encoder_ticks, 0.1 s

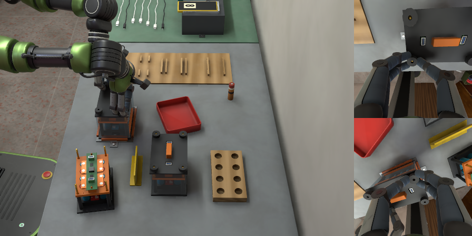R joints -3 29 66 38 -87 101, 649 -129 119, -1 -1 -100, -14 -99 2, 10, tips 0 -14 144, 12 12 146, -12 13 146. L joints -21 19 81 35 -83 114, 555 -27 118, 0 2 -100, 4 -100 -2, 10, tips 0 15 145, 12 -12 146, -12 -12 146. Torso joints 783. Base. Camera 983 -1060 1004, -14 71 -69, 98 19 0
2017,2375,2801,2485,1055,3201,10,0,-14,144,12,12,146,-12,13,146,1807,2264,2967,2449,1101,3351,10,0,15,145,12,-12,146,-12,-12,146,783,0,0,2048

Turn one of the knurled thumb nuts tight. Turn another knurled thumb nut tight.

1992,2291,2930,2334,1284,3630,0,0,5,135,12,-2,140,-12,-2,139,1815,2353,2831,2496,852,2961,0,0,-5,134,12,2,140,-12,1,140,783,0,0,2048
